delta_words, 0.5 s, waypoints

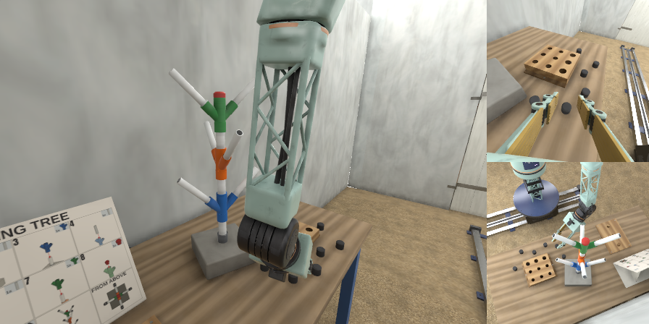R 151 466 558, 31 71 64, 90 0 -44, 52. Camera 534, 0 27 96, 100 -1 0

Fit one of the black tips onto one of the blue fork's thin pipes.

R down 36 away 1 tipaway 0
